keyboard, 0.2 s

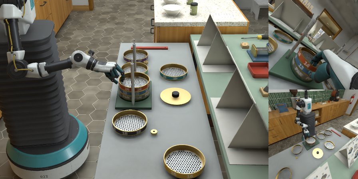R -94 789 1332, 51 85 -10, 84 -52 -16, 21, tips 15 28 124, 24 64 125, 6 64 125, -10 42 59, -22 40 54. Base. Camera 878, -1 54 84, 100 2 0

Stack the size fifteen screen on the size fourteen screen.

> thumb 0 1 0 index -1 -1 0 ring 0 -2 2 little 0 -1 2
